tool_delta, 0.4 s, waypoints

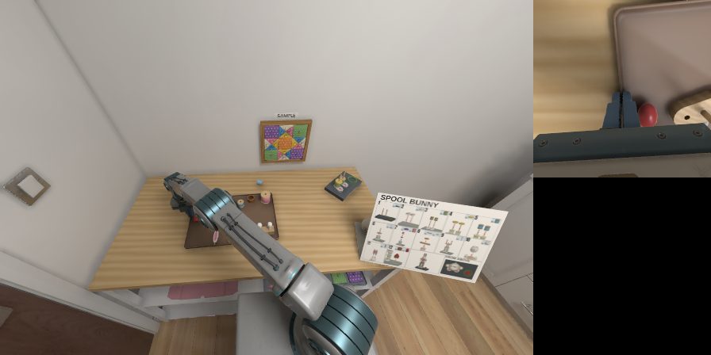R -377 784 544, 1 100 -1, 99 -1 10, 3. Base. Camera 1563, 0 70 72, 100 0 0

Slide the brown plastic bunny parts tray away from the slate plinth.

R501498502500501500513 B500500500
